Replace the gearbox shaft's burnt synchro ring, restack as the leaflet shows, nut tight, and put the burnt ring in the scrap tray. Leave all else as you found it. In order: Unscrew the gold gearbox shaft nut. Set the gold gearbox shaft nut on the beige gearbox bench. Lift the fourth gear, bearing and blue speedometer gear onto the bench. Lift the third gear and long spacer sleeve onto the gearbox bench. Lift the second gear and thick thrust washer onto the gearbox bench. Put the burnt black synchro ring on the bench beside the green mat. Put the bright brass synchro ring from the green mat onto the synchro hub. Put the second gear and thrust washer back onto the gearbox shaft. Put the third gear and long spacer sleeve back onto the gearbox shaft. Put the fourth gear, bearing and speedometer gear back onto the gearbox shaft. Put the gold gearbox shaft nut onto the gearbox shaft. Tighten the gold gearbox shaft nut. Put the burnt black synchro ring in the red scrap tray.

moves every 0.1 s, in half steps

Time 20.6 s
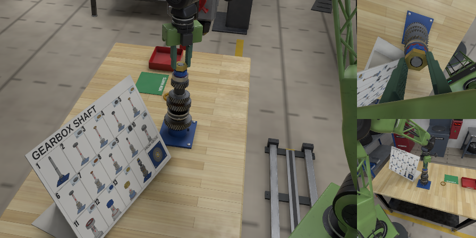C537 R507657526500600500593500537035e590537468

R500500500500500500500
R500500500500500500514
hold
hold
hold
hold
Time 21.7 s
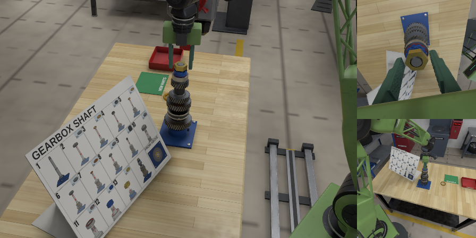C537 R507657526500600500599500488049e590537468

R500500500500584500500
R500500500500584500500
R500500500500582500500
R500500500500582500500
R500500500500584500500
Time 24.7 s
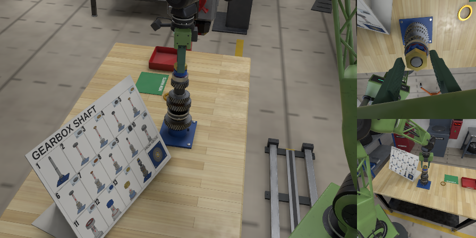C537 R507657526500600500504500600049e590537469

hold
R500500500500504500500
hold
R500500500500500500460
R500498500500500500460
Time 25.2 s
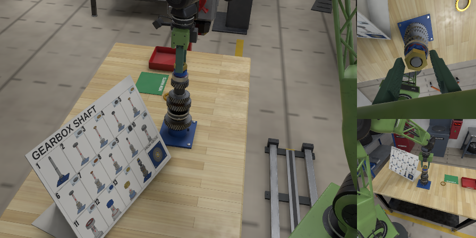C537 R507657526500600500515500599049e590537468

R500500500500500500460
R500500500500500500460
R500500500500500500490
R500500500500500500490
R500500500500498500490
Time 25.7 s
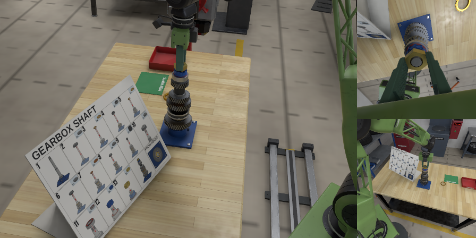C537 R507657526500600500515500599035e590537468

R500500500500472500500
R500500500500438500500
R500500500500420500500
R500500500500418500500
R500500500500418500500
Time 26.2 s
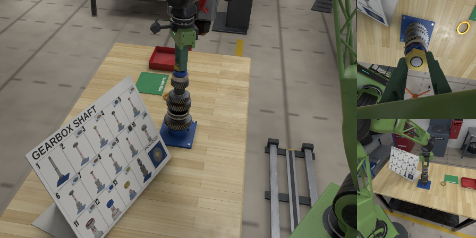C537 R507657526500600500470500595035e590537468

R500500500500416500500
R500500500500416500500
R500500500500418500500
R500500500500418500500
R500500500500416500500
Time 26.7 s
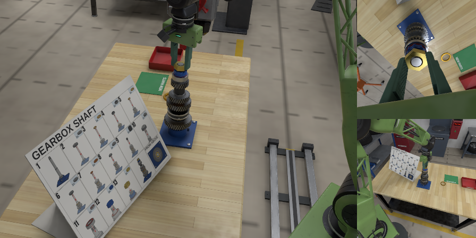C537 R507657526500600500412500548035e590537468

R500500500500416500500
R500500500500418500500
R500500500500418500500
R500500500500416500500
R500500500500416500500
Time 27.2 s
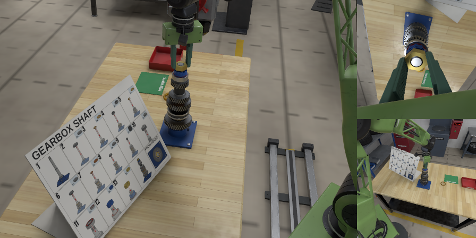C537 R507657526500600500404500472035e590537468

R500500500500416500500
R500500500500418500500
R500500500500418500500
R500500500500416500500
R500500500500416500500
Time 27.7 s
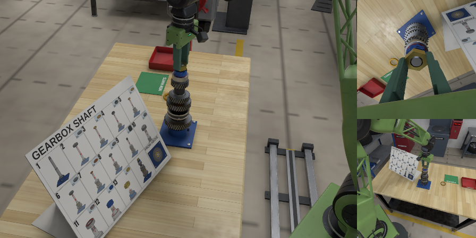C537 R507657526500600500451500413035e590537468

R500500500500418500500
R500500500500418500500
R500500500500416500500
R500500500500416500500
R500500500500416500500
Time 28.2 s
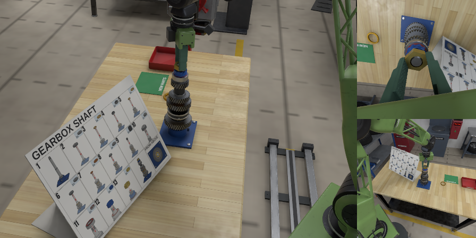C537 R507657526500600500533500406035e590537468

R500500500500416500500
R500500500500418500500
R500500500500418500500
R500500500500416500500
R500500500500416500500
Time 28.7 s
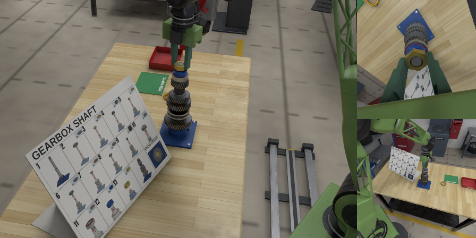C537 R507657526500600500590500456035e590537468

R500500500500418500500
R500500500500418500500
R500500500500416500500
R500500500500422500500
R500500500500452500500
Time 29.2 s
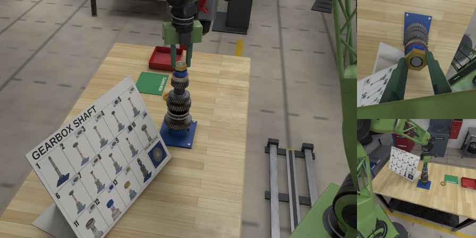C537 R507657526500600500595500530035e590537468

R500500500500482500500
hold
hold
R500500500500500500514
hold
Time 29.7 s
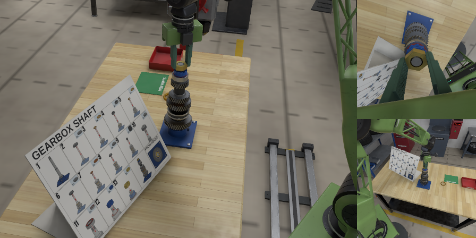C537 R507657526500600500593500537035e590537468

hold
hold
R500500500500506500500
R500500500500536500500
R500500500500566500500
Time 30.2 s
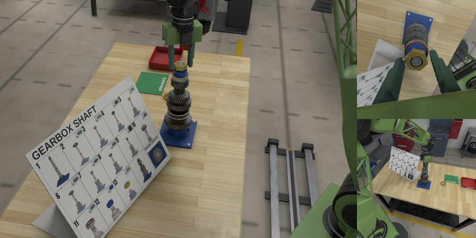C537 R507657526500600500596500527049e590537468

R500500500500580500500
R500500500500582500500
R500500500500582500500
R500500500500584500500
R500500500500584500500
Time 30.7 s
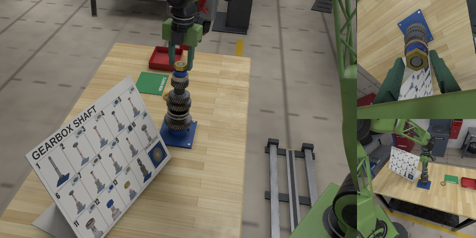C537 R507657526500600500592500460049e590537468

R500500500500582500500
R500500500500582500500
R500500500500584500500
R500500500500584500500
R500500500500582500500
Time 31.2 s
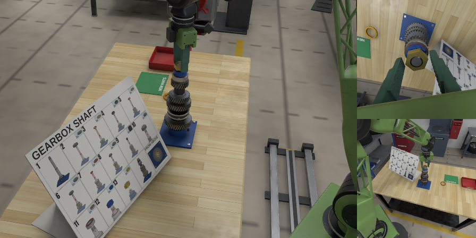C537 R507657526500600500530500405049e590537468

R500500500500582500500
R500500500500582500500
R500500500500584500500
R500500500500584500500
R500500500500582500500
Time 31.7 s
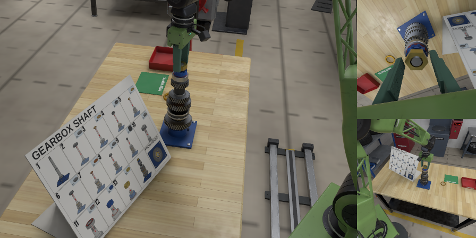C537 R507657526500600500455500411049e590537468

R500500500500582500500
R500500500500582500500
R500500500500584500500
R500500500500584500500
R500500500500582500500
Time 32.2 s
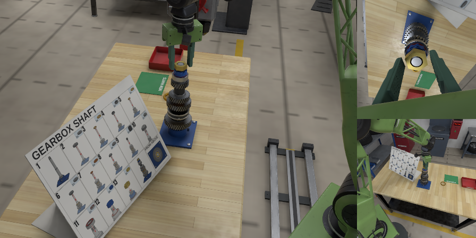C537 R507657526500600500405500468049e590537468

R500500500500582500500
R500500500500584500500
R500500500500584500500
R500500500500582500500
R500500500500582500500
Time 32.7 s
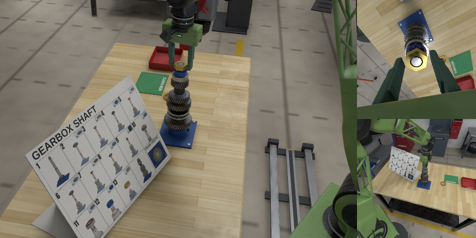C537 R507657526500600500410500543049e590537468

R500500500500582500500
R500500500500584500500
R500500500500584500500
R500500500500582500500
R500500500500582500500
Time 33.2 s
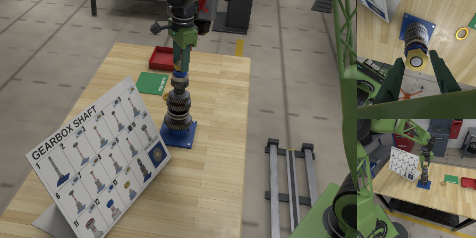C537 R507657526500600500459500591049e590537468

R500500500500582500500
R500500500500572500500
R500500500500542500500
hold
R500500500502502500500
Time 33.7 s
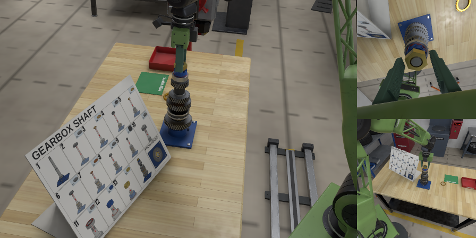C537 R507657526500600500514500599049e590537468

hold
hold
R500500500500500500460
R500500500500500500460
R500500500500500500460
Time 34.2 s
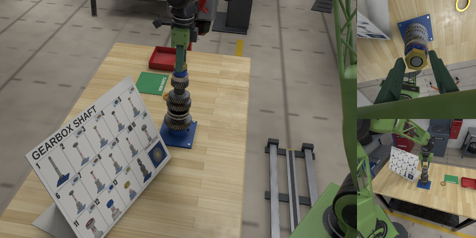C537 R507657526500600500515500599041e590537468

R500500500500500500460
hold
hold
R500500500500490500500
R500500500500458500500
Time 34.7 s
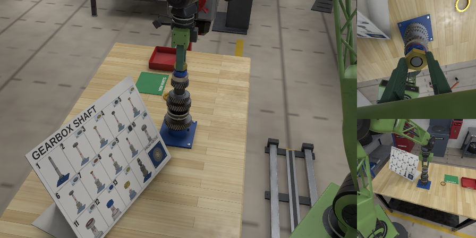C537 R507657526500600500512500599035e590537468

R500500500500430500500
R500500500500418500500
R500500500500418500500
R500500500500418500500
R500500500500416500500
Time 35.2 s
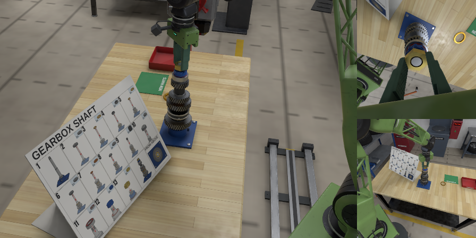C537 R507657526500600500444500583035e591537468

R500500500500416500500
R500500500500416500500
R500500500500418500500
R500500500500418500500
R500500500500416500500
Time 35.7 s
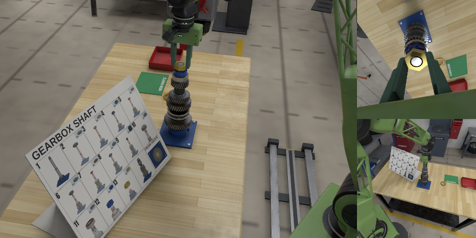C537 R507657526500600500402500520035e591537468

R500500500500416500500
R500500500500418500500
R500500500500418500500
R500500500500416500500
R500500500500416500500
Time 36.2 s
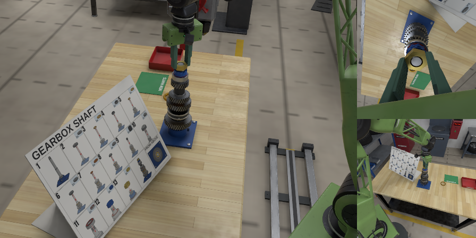C537 R507656526500600500416500446035e590537468

R500500500500416500500
R500500500500416500500
R500500500500418500500
R500500500500418500500
R500500500500416500500
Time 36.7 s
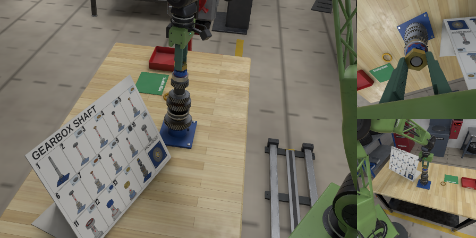C537 R507656526500600500471500404035e590537468

R500500500500416500500
R500500500500418500500
R500500500500418500500
R500500500500416500500
R500500500500416500500
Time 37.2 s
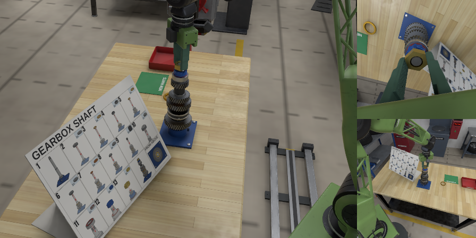C537 R507656526500600500553500415035e590537468

R500500500500418500500
R500500500500418500500
R500500500500416500500
R500500500500416500500
R500500500500416500500
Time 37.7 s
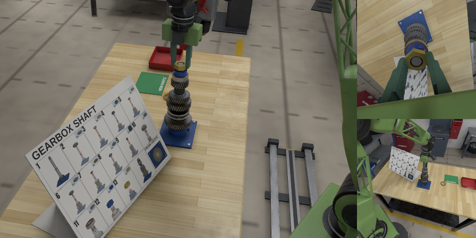C537 R507656526501600500597500476035e590537468

R500500500500418500500
R500500500500418500500
R500500500500432500500
R500500500500464500500
hold
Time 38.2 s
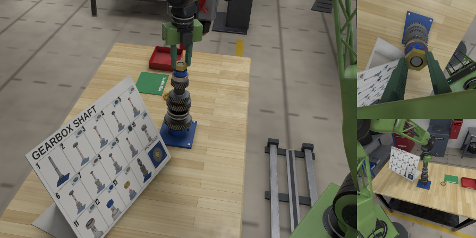C537 R507656526500600500593500537035e590537468

hold
R500500500500500500514
hold
hold
hold
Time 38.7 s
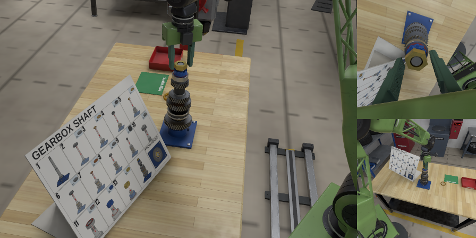C537 R507656526500600500593500537049e590537468

R500500500500504500500
R500500500500532500500
R500500500500564500500
R500500500500580500500
R500500500500582500500
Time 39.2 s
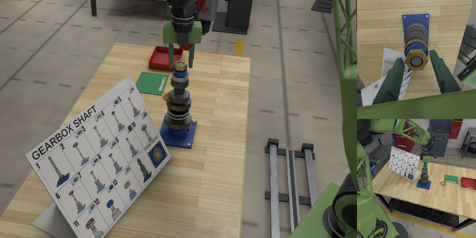C537 R507656526500600500600500499049e590537468

R500500500500582500500
R500500500500582500500
R500500500500584500500
R500500500500584500500
R500500500500582500500
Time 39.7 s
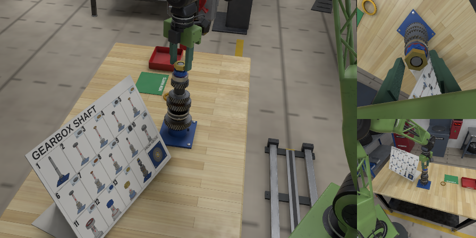C537 R507656526500600500571500429049e590537468

R500500500500582500500
R500500500500582500500
R500500500500584500500
R500500500500584500500
R500500500500582500500
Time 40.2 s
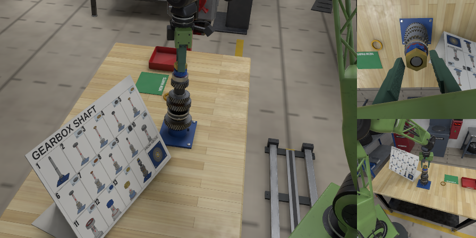C537 R507656526500600500501500400049e590537468

R500500500500582500500
R500500500500584500500
R500500500500584500500
R500500500500582500500
R500500500500582500500
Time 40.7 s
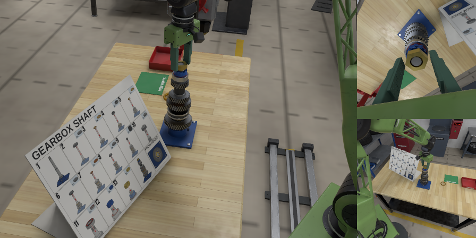C537 R507656526500600500431500428049e590537468

R500500500500582500500
R500500500500584500500
R500500500500584500500
R500500500500582500500
R500500500500582500500
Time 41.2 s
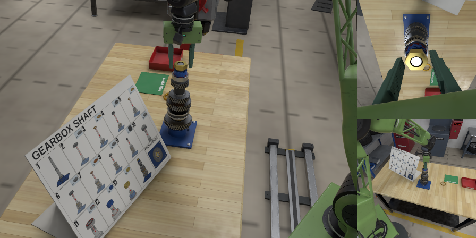C537 R507656526500600500401500489049e590537468

R500500500500582500500
R500500500500584500500
R500500500500584500500
R500500500500582500500
R500500500500582500500
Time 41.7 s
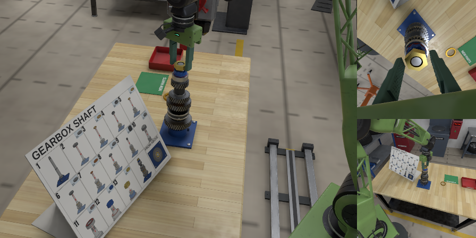C537 R507656526500600500426500567049e590537468

R500500500500584500500
R500500500500584500500
R500500500500582500500
R500500500500582500500
R500500500500574500500
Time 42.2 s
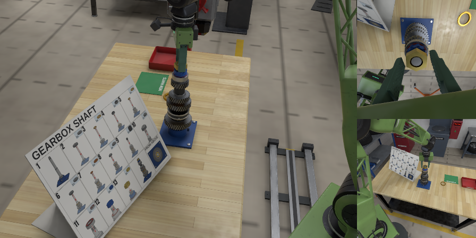C537 R507656526500600500494500600049e590537468

R500500500500546500500
hold
hold
R500500500500500500460
R500500500500500500460
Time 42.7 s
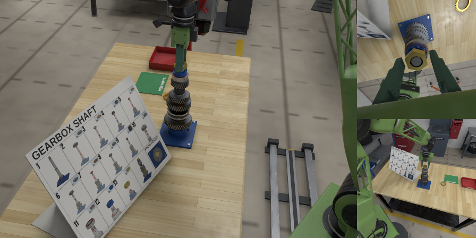C537 R507656526500600500515500599047e590537468

R500500500500498500460
R500500500500498500464
hold
R500500500500480500500
R500500500500446500500
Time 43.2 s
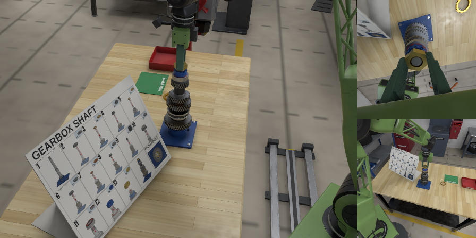C537 R507656526500600500509500600035e590537468

R500500500500422500500
R500500500500416500500
R500500500500418500500
R500498500500418500500
R500498500500416500500
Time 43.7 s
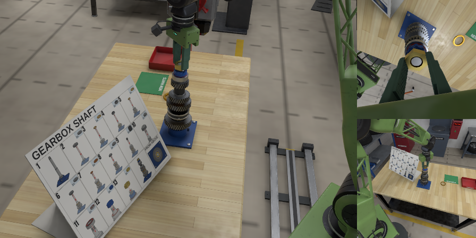C537 R507656526500600500445500584035e590537468

R500498500500416500500
R500498500500416500500
R500498500500416500500
R500498500500416500500
R500498500500416500500
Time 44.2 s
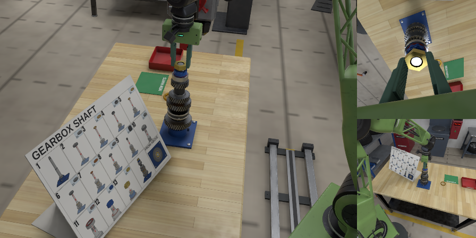C537 R507656526500600500401500513035e590537468

R500498500500416500500
R500498500500418500500
R500496500500418500500
R500496500500416500500
R500496500500416500500
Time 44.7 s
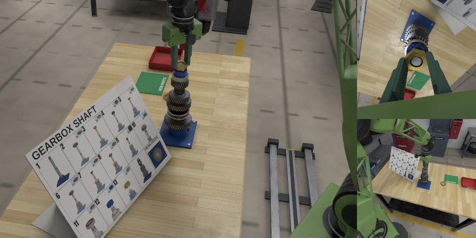C537 R507656526500600500420500440035e590537468

R500496500500416500500
R500496500500416500500
R500496500500416500500
R500496500500416500500
R500496500500418500500
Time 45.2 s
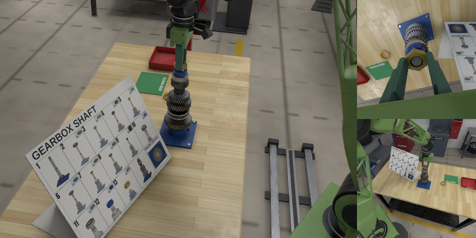C537 R507656526500600500486500401035e590537468

R500496500500418500500
R500496500500416500500
R500494500500416500500
R500494500500416500500
R500494500500416500500
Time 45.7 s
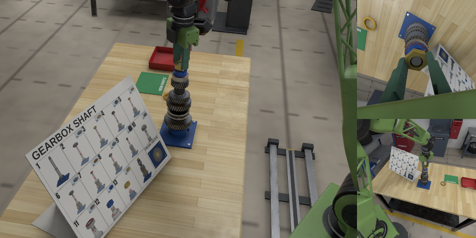C537 R507656526500600500559500420035e591537468

R500494500500416500500
R500494500500422500500
R500494500500452500500
R500500500
R500502500500498500500
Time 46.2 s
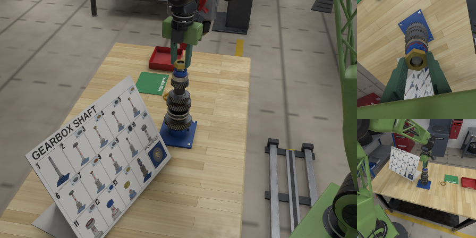C537 R507655526500600500592500460035e591537468

hold
R500496500
R500482500
R502466500
R508458499500508500500
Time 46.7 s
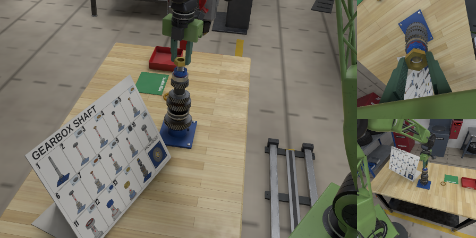C537 R507652526500600500592500460035e592536467

R518460501500518500500
R538480501500534500500
R556500502498550500500
R570512502498562500500
R574514502500568498500
